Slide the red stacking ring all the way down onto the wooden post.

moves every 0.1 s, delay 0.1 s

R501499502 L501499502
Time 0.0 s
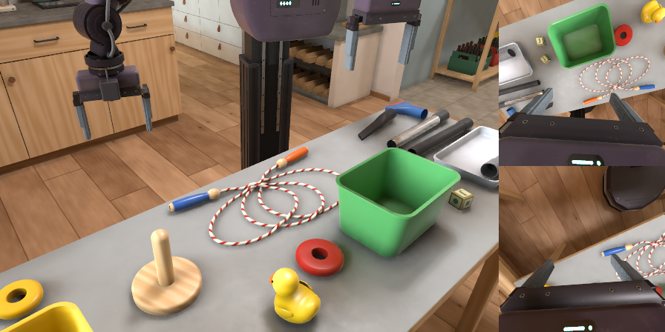C532 R435594430500600500595500530110e420486495 L564562438500600500405500470110e609487497

hold
R500499501500499500500
R500500500499497499500
R499500499498496499500e497505499
R499500498498494499500
R499500497498492499500e495509499
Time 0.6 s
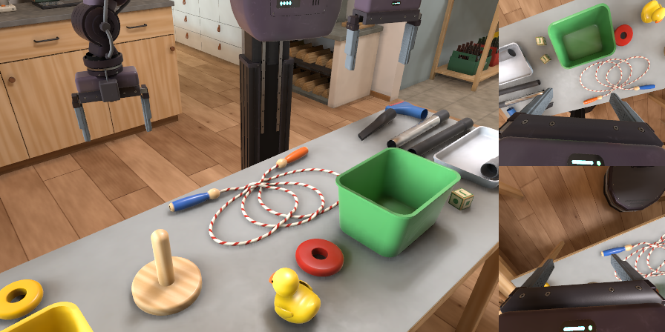C532 R435595429502600498593499537110e419487495 L564562438500600500405500470110e609487497

R499501496497491498500
R499502495497490497500e492512501
R498503495497488498500e491514501
R499504495496486498500e491515502
R499504494495484498500e491516502
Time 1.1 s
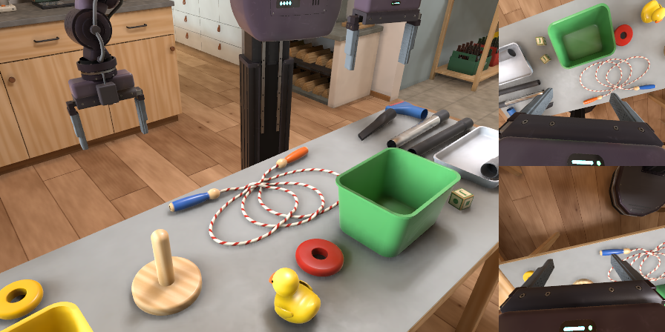C532 R434597426507600493583498556110e415493497 L564562438500600500405500470110e609487497

R500505493494483498500e491518502
R501507493494482498500e491520501
R502507492494480498500e491523500
R503508492493479498500e492524500
R504509491492478499500e492527500
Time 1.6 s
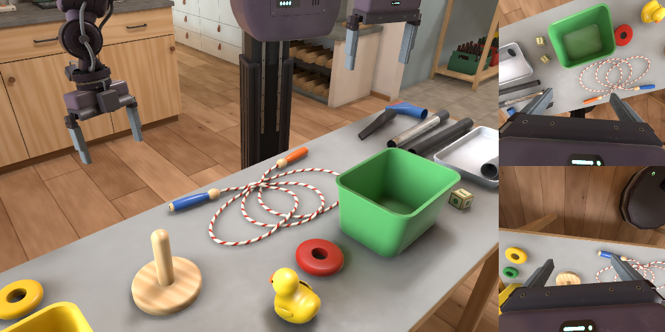C532 R434601421514598487560502580110e410501499 L564562438500600500405500470110e609487497

R507510490492476499500e493527498
R509511490492475500500e495528496
R511512490491474500500e496530496
R514512489490473500500e497530496
R516512488489472501500e499533493
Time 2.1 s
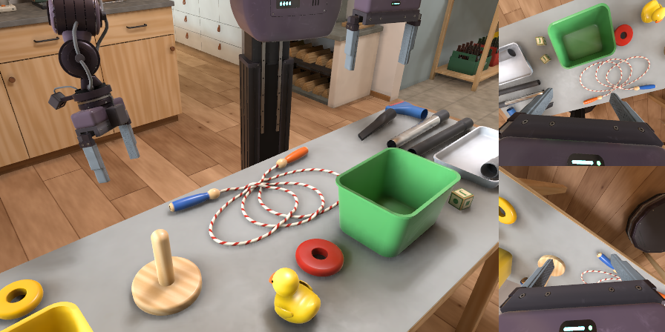C532 R439608414525595480511518598110e407518498 L564562438500600500405500470110e609487498

R519512488489472502500
R522511487488471502500
R524512488488470502500
R527510487487470502500
R530510487487470503500
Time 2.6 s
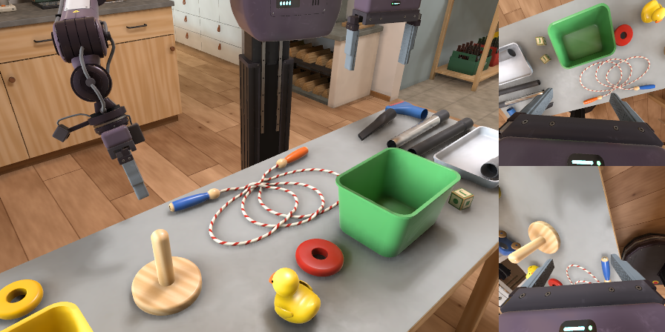C532 R452615406534591476457538582110e409534493 L564562438500600500405500470110e609487497

R532509487487469504500e513527483
R534507487486469504500
R536504486485469504500
R537504488485469504500
R538502488485470504500
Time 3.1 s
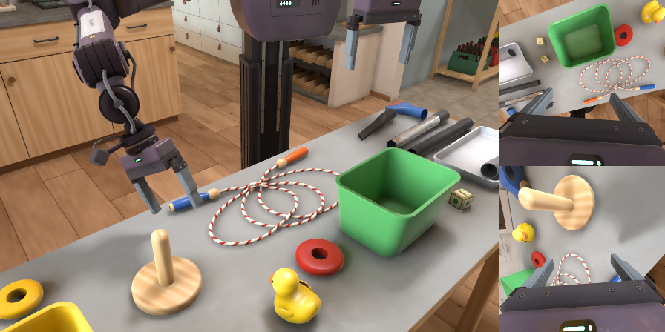C532 R471620398543587475418549530110e416546484 L564562438500600500405500470110e609487497

R539500489485471505500
R538498490485472505500e521517482
R538497491485472504500e521516484
R538496492485473504500e521511483
R536495493485474505500e521508483
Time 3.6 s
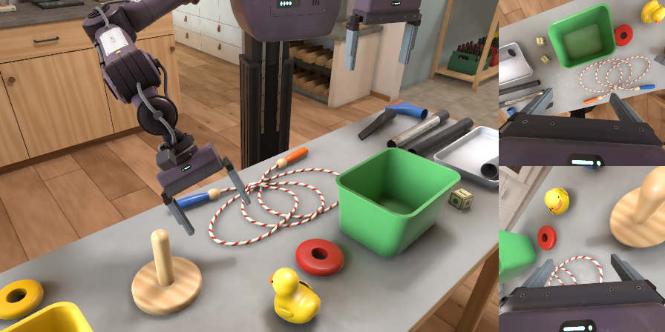C532 R492619391549584476414541469110e427554475 L564562438500600500405500470110e609487497

R535494494486475505500e521507484
R533493495487477505500e521505484
R531492495487479504500e520504486
R529492497488480504500e519503487
R526493498489482504500e518502488
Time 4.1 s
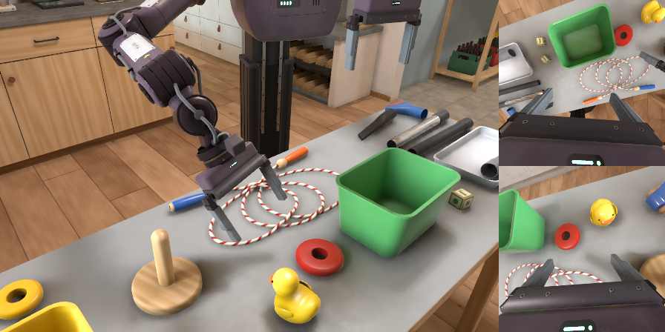C532 R509617388551583477432523430110e435556469 L564562438500600500405500470110e609487497

R524492498490484503500e516501489
R521493499491486503500e515500490
R518494500492487503500e514500491
R515494499494490502500e512499492
R512495500495492502500e511500494
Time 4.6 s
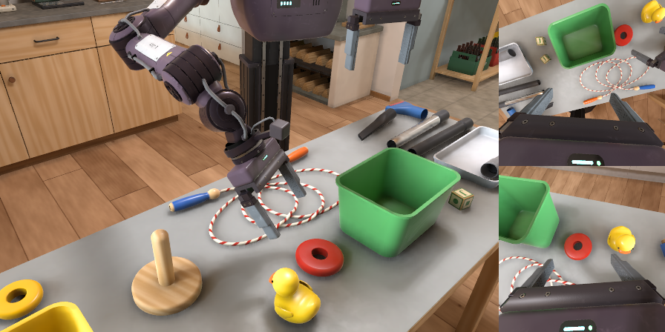C532 R521613386553582478456504410110e443556463 L564562438500600500405500470110e609487497

R509496501496494501500
R507497502498496501500
R503498501
hold
hold
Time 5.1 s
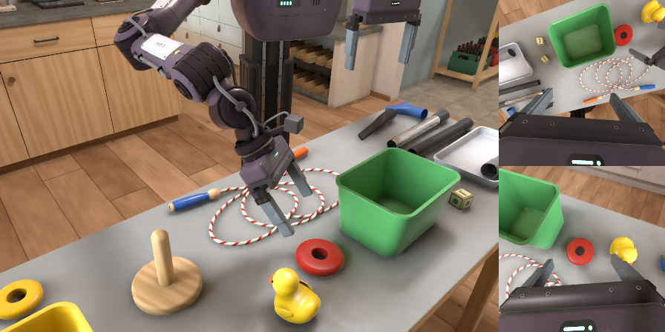C532 R524612386553582479462500408110e445556462 L564562438500600500405500470110e609487497

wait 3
R501498503
hold
R500499502499500500500
R500499502
hold
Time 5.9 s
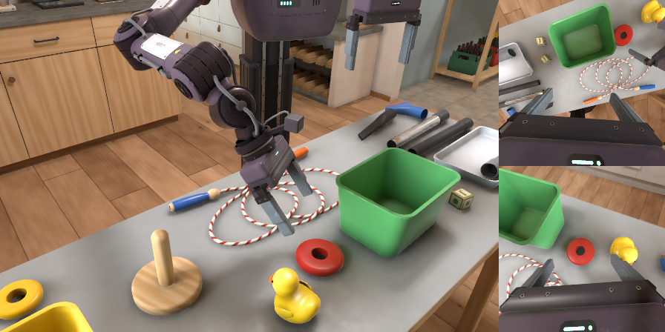C532 R524612387553582478462500407110e445556463 L564562438500600500405500470110e609487497

R501499501
R504505500
R509512499
R516521497
R520527496
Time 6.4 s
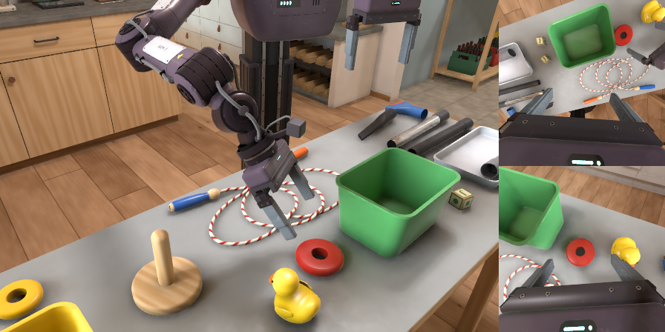C532 R526615386553582478462500408110e446557462 L564562438500600500405500470110e609487497

R520529496
R518528497
R513525499
R508521500500500500485
R503516501
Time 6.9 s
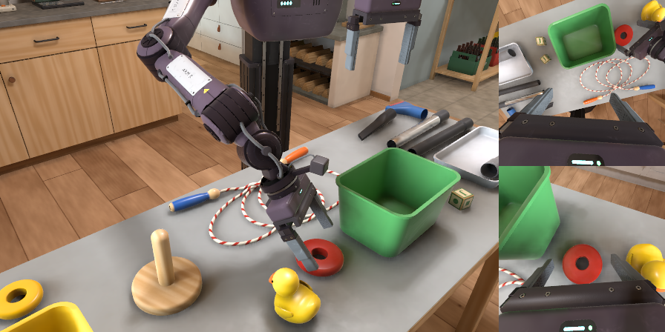C532 R536631384553582478462500407110e457562460 L564562438500600500405500470110e609487497

R501510501
R500505502
hold
hold
R500499501500500500460
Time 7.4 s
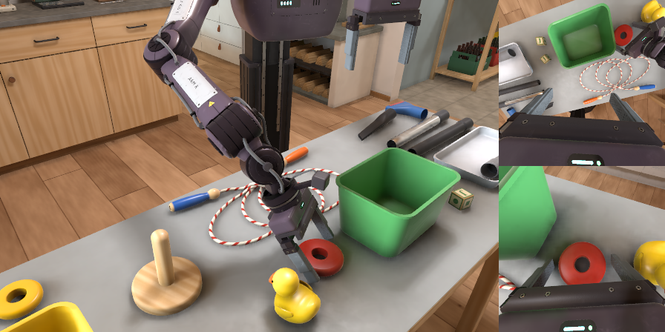C532 R536636383553582479462500407099e460563460 L564562438500600500405500470110e609487497

R501499501500500500460
R501499502500500500490
R501499502500500500490
R500499502500500500490
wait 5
R499489502
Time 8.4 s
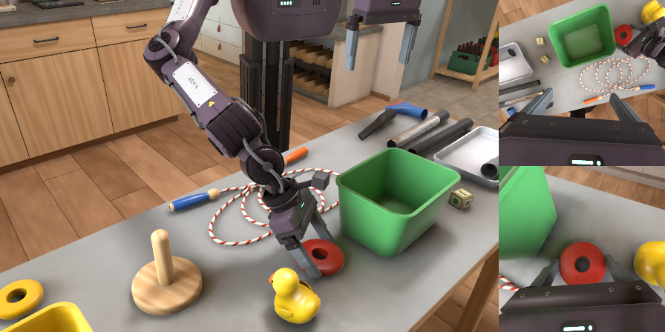C532 R536636383553582479462500407089e460563460 L564562438500600500405500470110e609487497

R495478503500501500500
R487466503499505500500
R479460503500508500500
R471460501500509500500
R465464499500510500500
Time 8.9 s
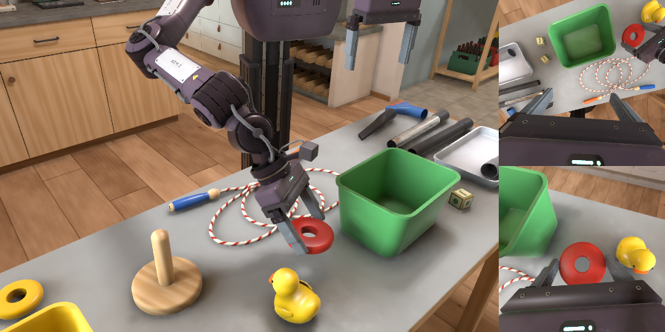C532 R529621384551582474454500411089e451560462 L564562438500600500405500470110e609487497

R460468496500510500500 L501500501
R458471494500510500500e479491508
R457474492500510500500
R455478491500509500500
R453481490500509500500
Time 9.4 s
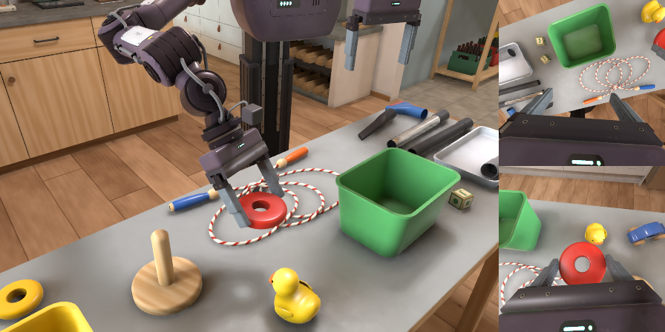C532 R505605380545582464438500422089e436554467 L564562438500600500405500470110e609487497

R453484488500510500500
R453488486500510500500
R452491485500510500500
R455495484500509500500
R461499485500507500500
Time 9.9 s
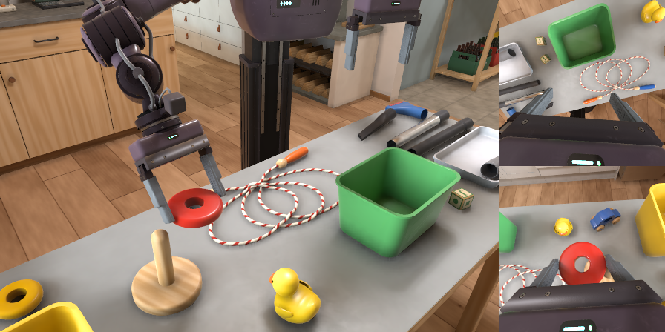C532 R476599371537582456423501436089e427547472 L564562438500600500405500470110e609487497

R471504489499504501500
R482506493
R492505497
R498503500
R500502501
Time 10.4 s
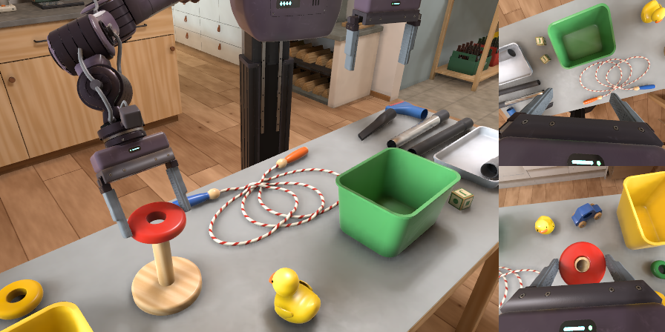C532 R467602367535582455421500439089e427547471 L564562438500600500405500470110e609487497

hold
hold
hold
R501503503
R501509503
R501512502
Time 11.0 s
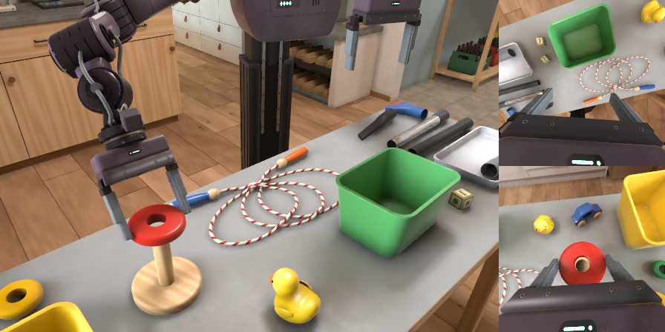C532 R467603367535582455421500439089e427547471 L564562438500600500405500470110e609487497

R501512502
R500515502
R500519502
R501523502
R501525502
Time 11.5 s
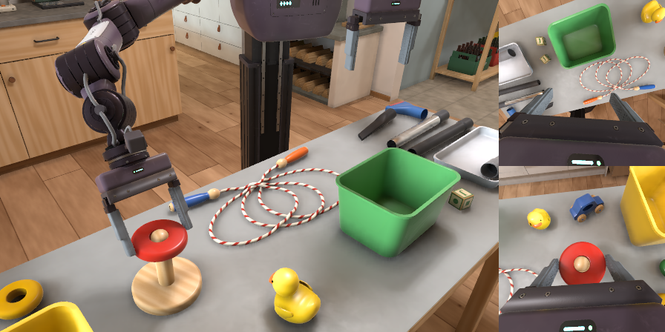C532 R467613367535582455421500438089e428551472 L564562438500600500405500470110e609487497

R501527502500501500500
R501526501
R501523502
R500518502
R500513502
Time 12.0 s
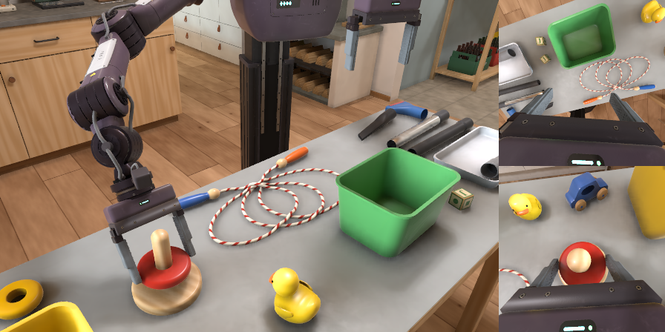C532 R467628367535582455421500439089e432556471 L564562438500600500405500470110e609487497

R500508502
R501504502
R501500502
hold
hold
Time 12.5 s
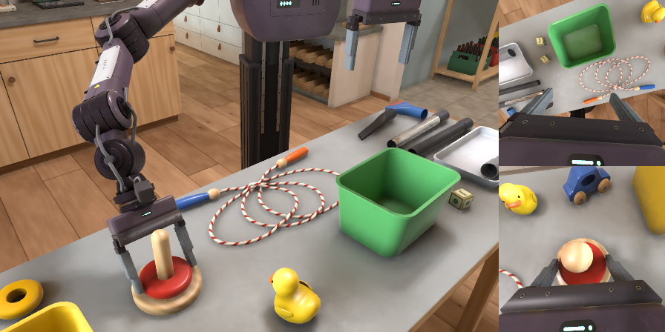C532 R467632367535582455421500439089e433556471 L564562438500600500405500470110e609487497

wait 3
R501498501
hold
R501498502
hold
hold
R501499502500500500521
hold
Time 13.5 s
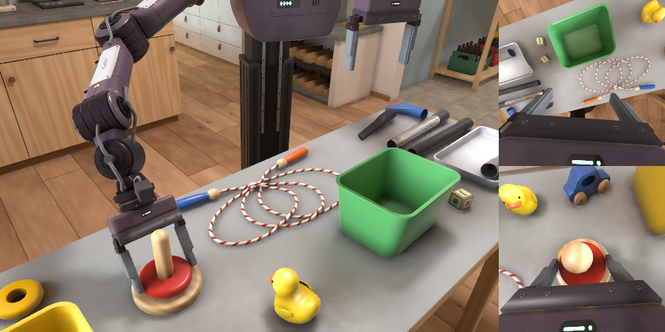C532 R467632367535582455421500439089e433556471 L564562438500600500405500470110e609487497

hold
hold
hold
R500498502
hold
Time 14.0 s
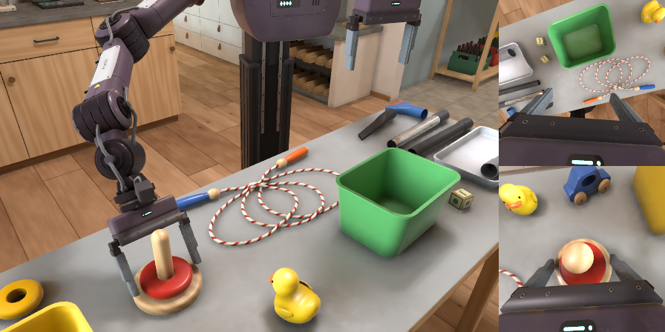C532 R467632367535582455421500439110e433556471 L564562438500600500405500470110e609487497

hold
R500493503
R497484506
R492472511
R488461518
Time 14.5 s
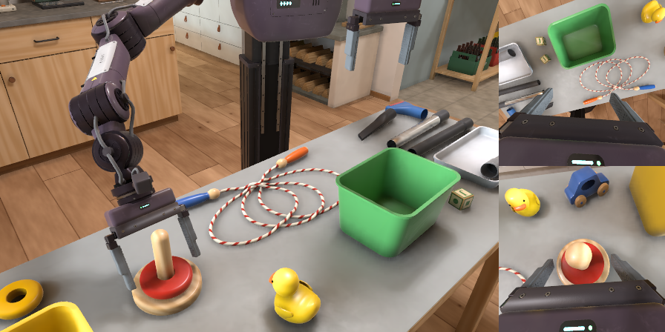C532 R465625369535582455421500439110e428554474 L564562438500600500405500470110e609487497

R485457522
R483458525
R485465522
R489475516
R494485510
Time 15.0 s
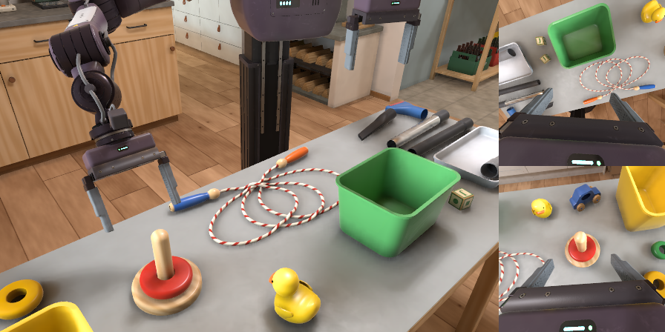C532 R457605380535582454421500439110e415542484 L564562438500600500405500470110e609487497

R498493505
hold
hold
R500499502
hold
hold
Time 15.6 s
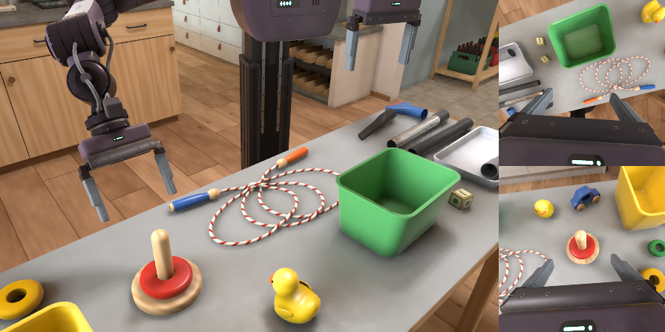C532 R456604381535582455421500439110e414541485 L564562438500600500405500470110e609487497

hold
hold
hold
hold
hold
